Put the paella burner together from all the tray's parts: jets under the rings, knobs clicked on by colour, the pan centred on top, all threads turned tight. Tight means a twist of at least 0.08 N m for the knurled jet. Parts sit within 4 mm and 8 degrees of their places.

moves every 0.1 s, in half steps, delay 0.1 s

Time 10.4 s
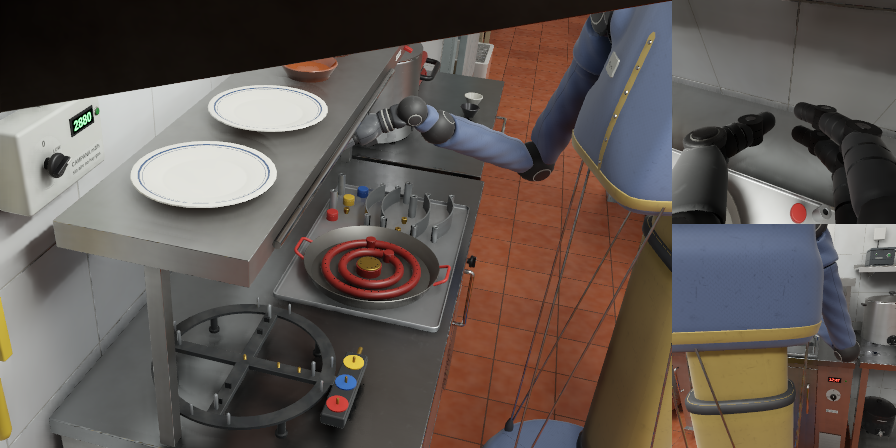C532 R500710689409541500499500600020t500478676i515521678m485521678e663741745

B500501500
B499506501
B497513502
B495520504
B493528505
B491535506
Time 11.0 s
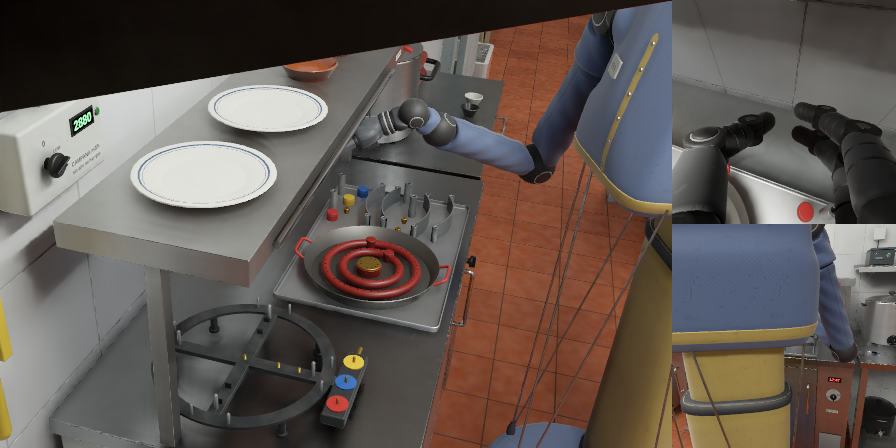C532 R501710684409541499499500600020t500478676i515521678m485521678e663741740

B490541507
B489547509
B487553510
B485558510
B485561511
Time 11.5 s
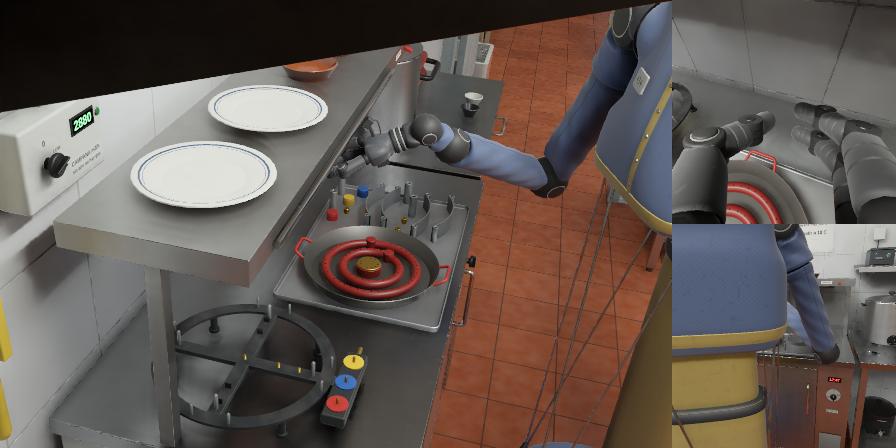C532 R507710652409541496496500600020t500478676i515521678m485521678e669741710

B484565512
B483568512
B482570513
B482571513
B482572513
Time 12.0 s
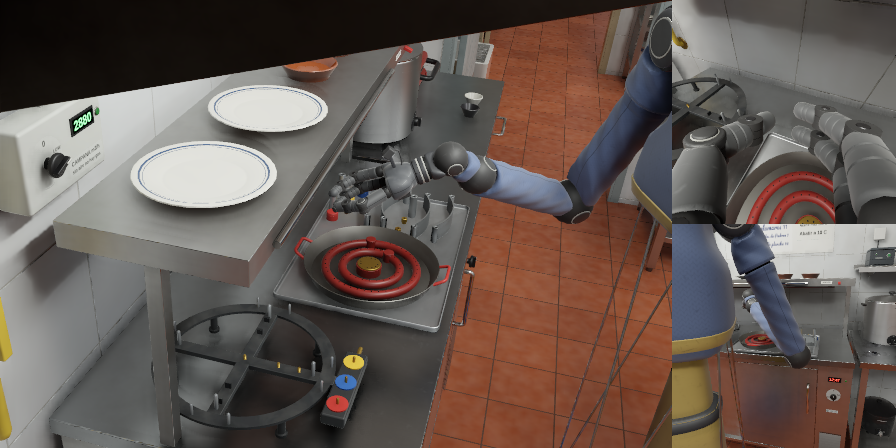C532 R518710608409541492491500600020t500478676i515521678m485521678e677741673

B482572513
B483570513
B483568512
B484566512
B485561511
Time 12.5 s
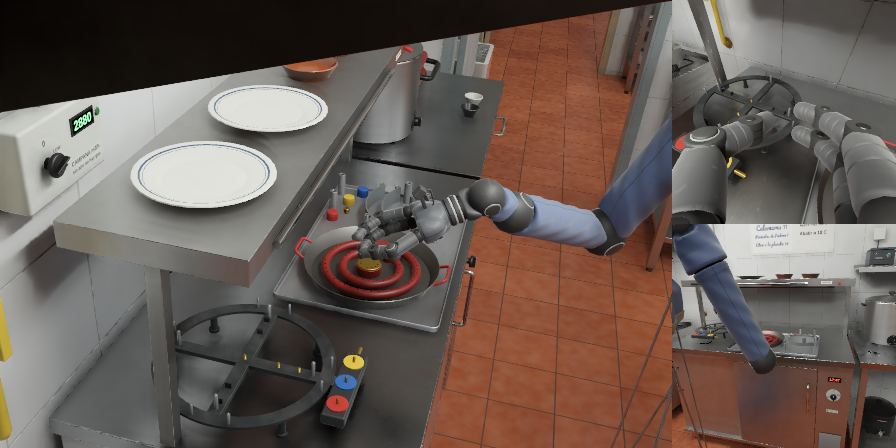C532 R530710567409541488487500599020t500478676i515521678m485521678e684740643

B486559510
B486554509
B488547509
B490541508
B492536506
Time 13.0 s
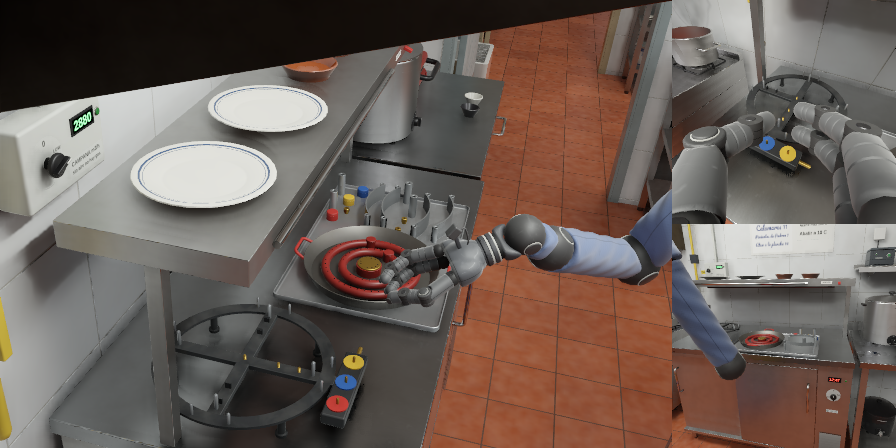C532 R543709529410541485483500599020t500478676i515521678m485521678e695740609

B493529505
B495521504
B496513503
B498506501
hold
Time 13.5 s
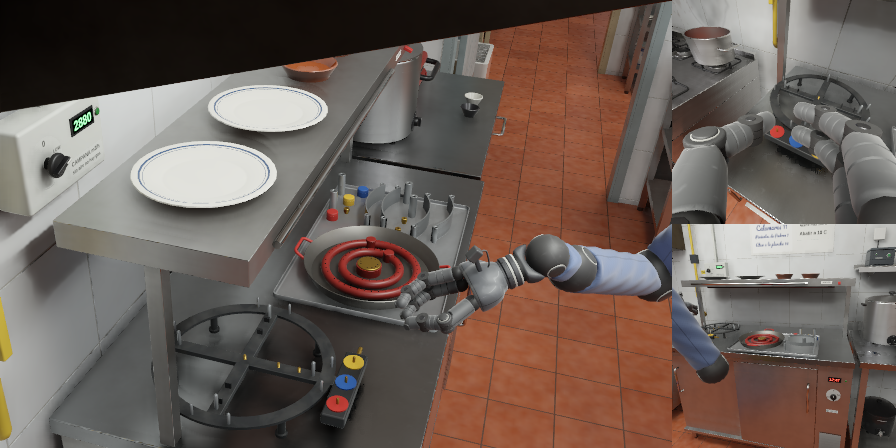C532 R548710515410541483482500598020t500478676i515521678m485521678e698740599

hold
hold
hold
hold
hold
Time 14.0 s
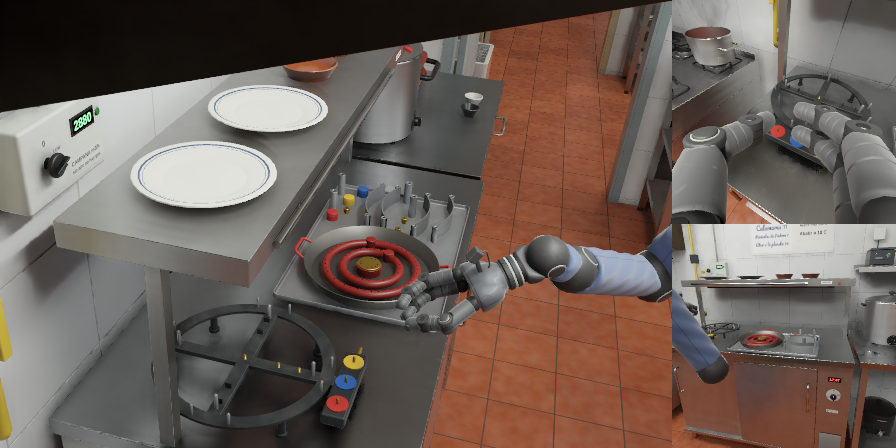C532 R548710515410541483482500598020t500478676i515521678m485521678e698741599

hold
hold
R510506536502498501500
R517516576506498502500e547474577
R521520606506496500500e551454610
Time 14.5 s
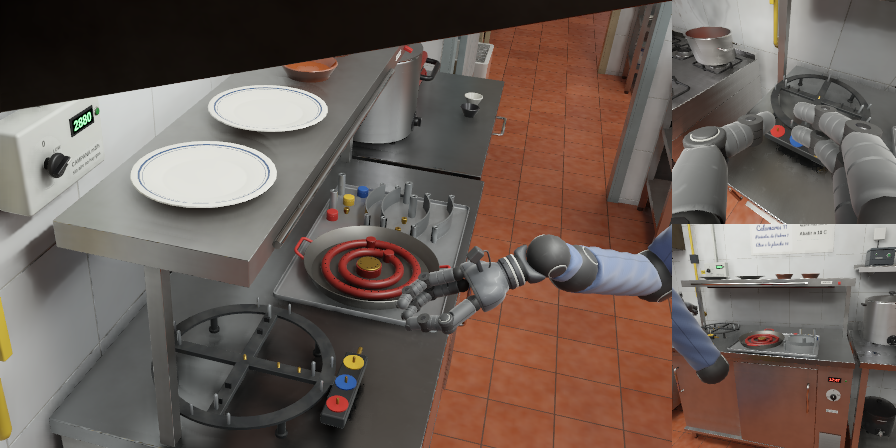C532 R549711520410541483481499598020t500478676i515521678m485521678e703738606

R521522618506494496500e544438625
R519524624505494491500e534424629
R517524628509494488500e524412632
R515522629509494486500e517402628
R515522629508494484500e514396620
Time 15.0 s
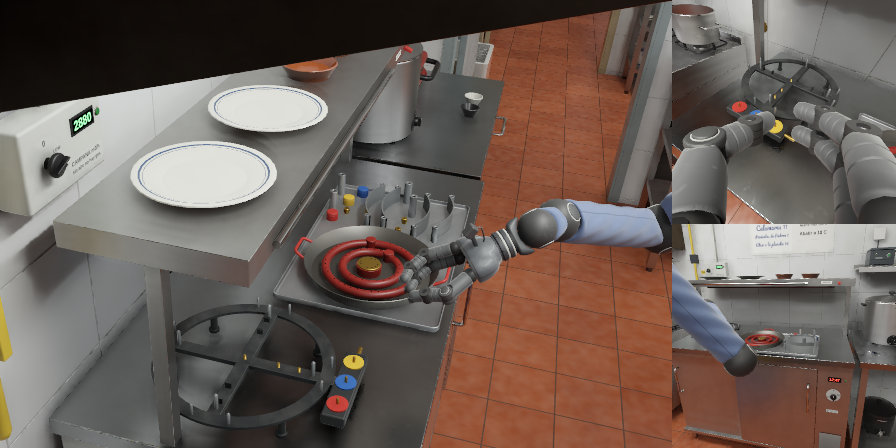C532 R553717549413546482477494597020t500478676i515521678m485521678e711724632

R517520630509494482500e511392609
R517520630511494481500e507392598
R514520631512496479500e504396587
R513520628510496478500e501402573
R513518628510496478500
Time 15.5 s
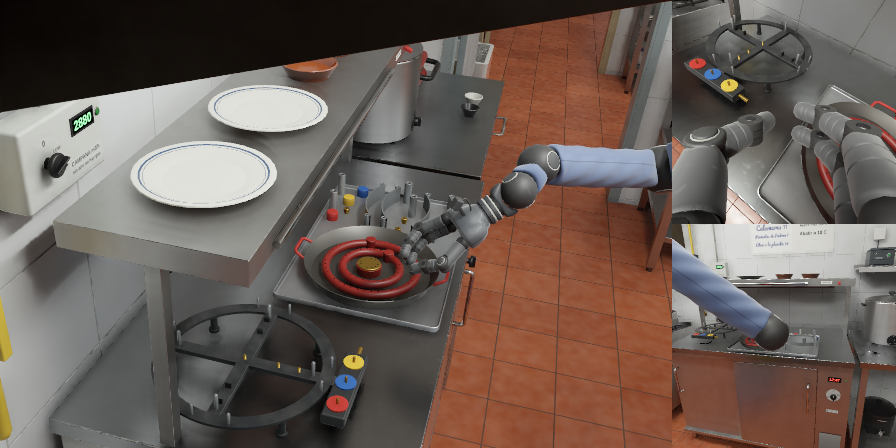C532 R556725587423562482470490595020t500478676i515521678m485521678e716693663

R513520628513496477500
R513518628513496477500
R513518628513494477500e492426540
R513520626512494479500e490430534
R513520628514496480500e485434531
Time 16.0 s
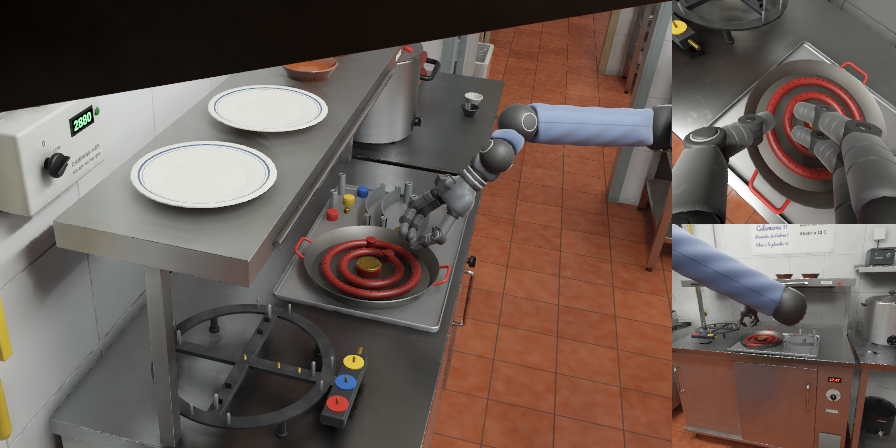C532 R559731619436576485463488592020t500478676i515521678m485521678e716677672

R513520626514496480500e480444525
R513518626514496480500e477444521
R514520624511496481500e474446518
R512520624511496481500e470446517
R512522626511496481500e458440516
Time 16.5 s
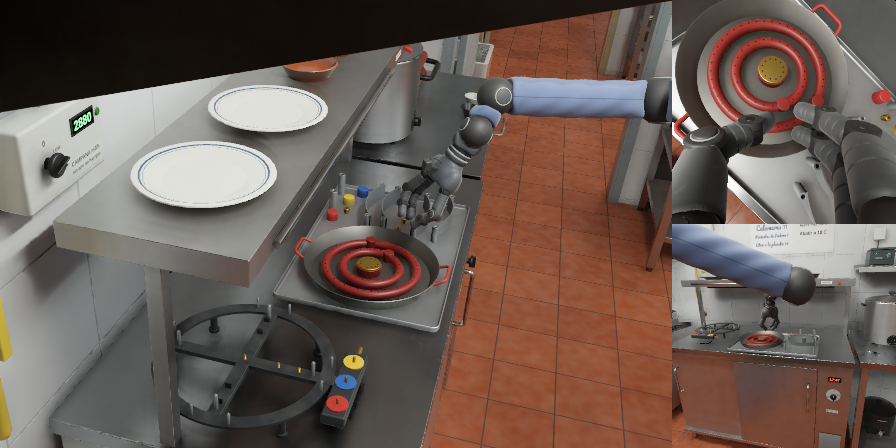C532 R562738656453588491456486589020t500478676i515521678m485521678e710659679

R511520617512496479500e448434515
R507512581510496484500e452446510
R504504542506498489500e459456506
R505502521503500491500e467466503
R504498518505500491500e465468502
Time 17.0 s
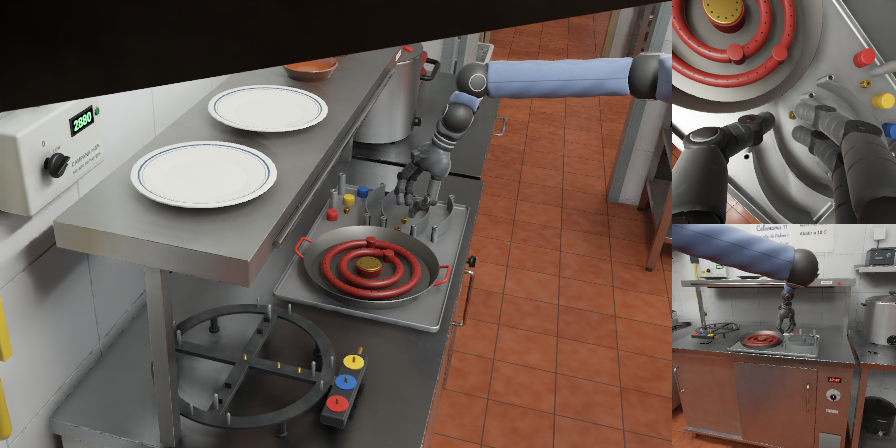C532 R563743679466594495451486586020t500478676i515521678m485521678e701647682

R504502518503500492500e465468502
R502500518503498492500
R501500520503498492500
R502500518503500492500e461448501
R504502518501500492500e453438500
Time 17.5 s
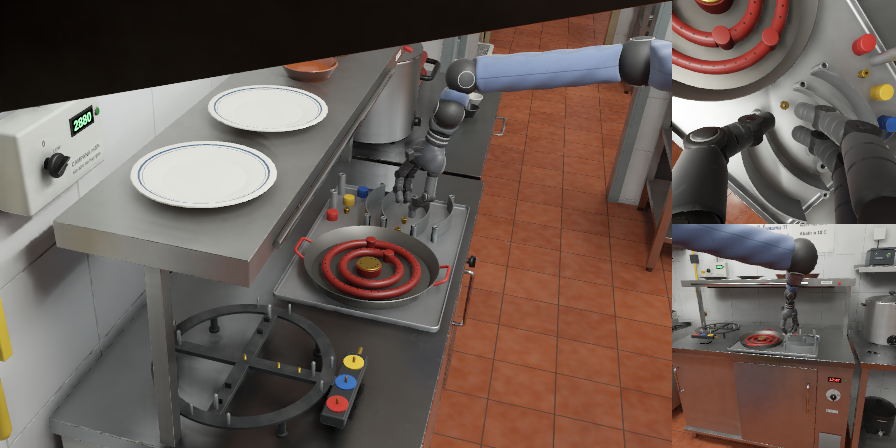C532 R563744684473596497449488585020t500478676i515521678m485521678e693637682

R504498518501498492500e452440497
R507496522503500492500e468472495
R510494519502500494500e483508494
R510498512500500494500e486538491
R508498507500500494500e481550489
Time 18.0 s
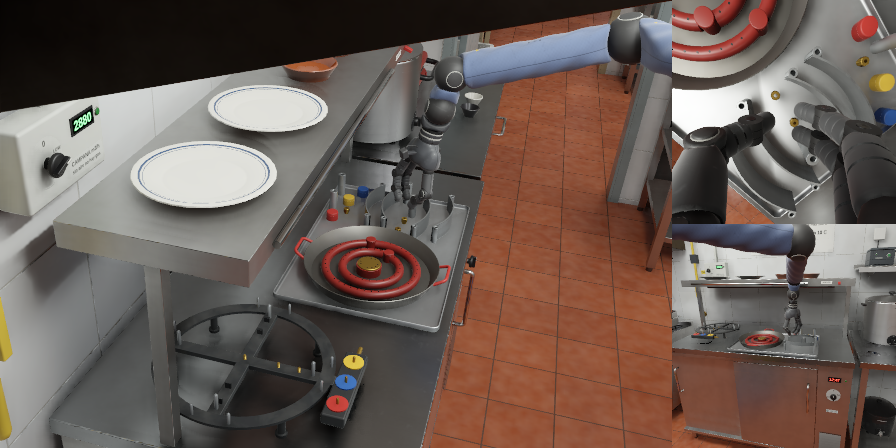C532 R563745690480598498448491585020t500478676i515521678m485521678e685629681

R502496505501498492500e476550485
R502496505503498492500
R502496507503500492500
R504500508500500494500
R502496507500500494500
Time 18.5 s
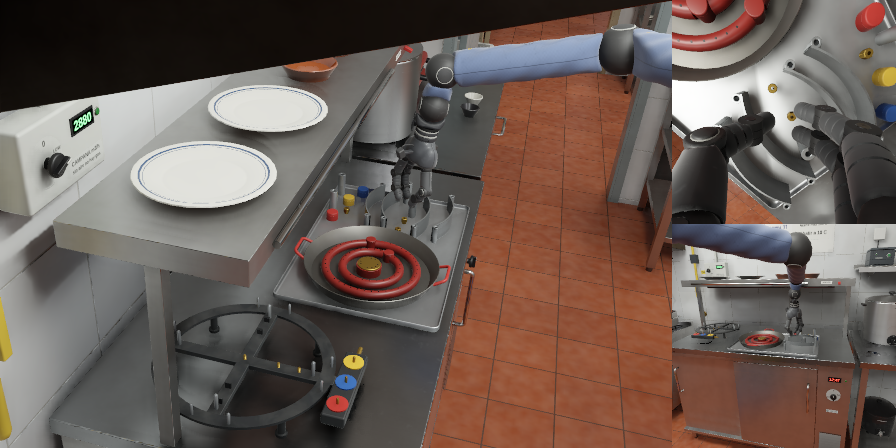C532 R563746692486599499447493585020t500478676i515521678m485521678e681636679

R504498508501500492500
R503498510503500492500
R502498507503500492500
R504498508501500492500
R502498505500498494500
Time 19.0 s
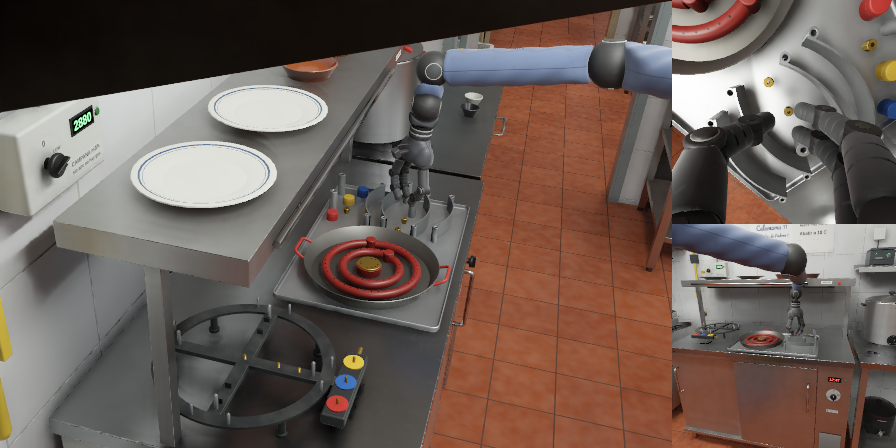C532 R563746695493600499447496584020t500478676i515521678m485521678e674643675

R504500506500498494500e462516482
R504498508501500492500e458506480
R503496510503500492500e460504481
R502496505502500494500e466506483
hold
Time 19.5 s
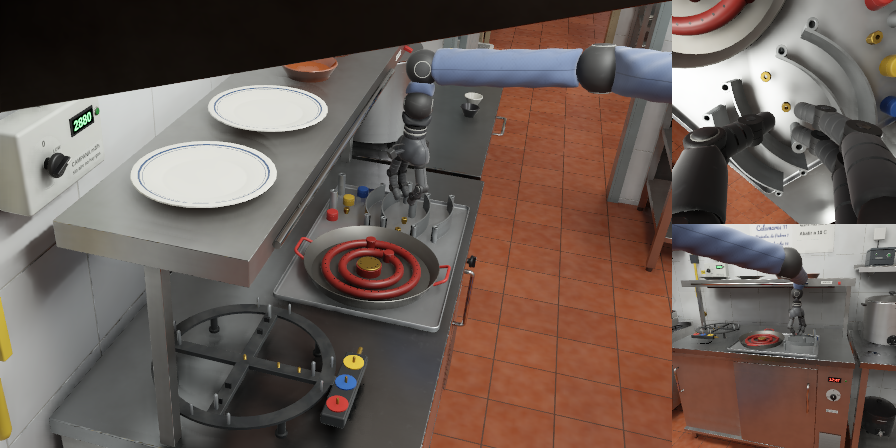C532 R563747697499600500446500584020t500478676i515521678m485521678e668643672

hold
R504496499
hold
hold
hold
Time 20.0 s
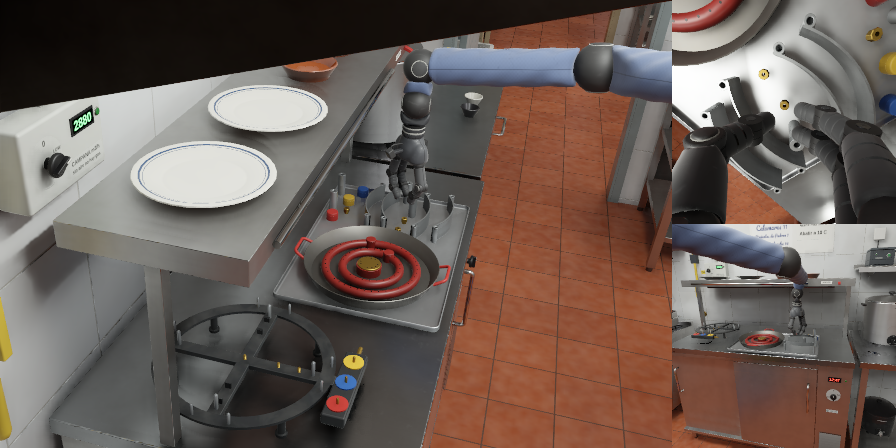C532 R563747698500600500446500584020t500478676i515521678m485521678e667643672

hold
hold
R504494499
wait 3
R505514498e486510491
R508534496e484514490
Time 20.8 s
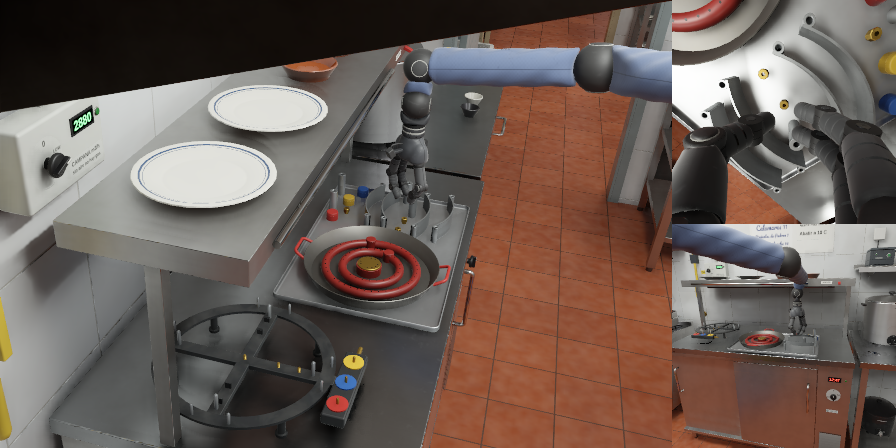C532 R563747698500600500446500584020t500478676i515521678m485521678e667643672

R510548497e485522488
R510554497e484532486
R508552496e480532484
R505544498e483532483
R504530499
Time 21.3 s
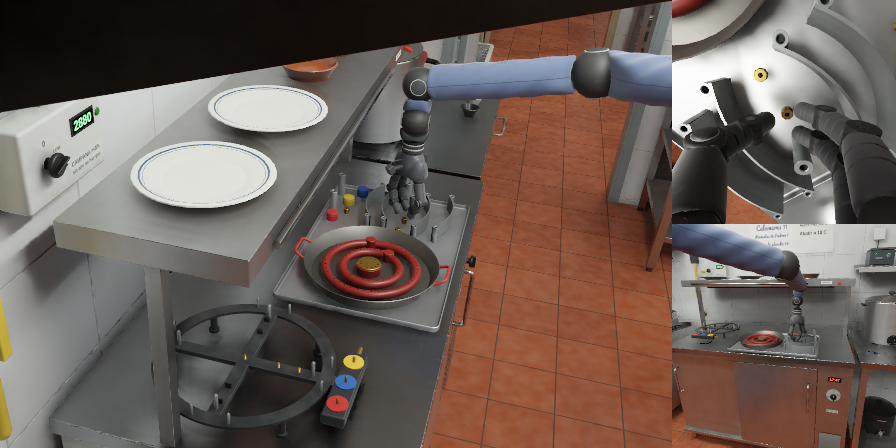C532 R564761698500600500446501584020t500478676i515521678m485521678e666647670

R505522498
R505508498
hold
hold
hold
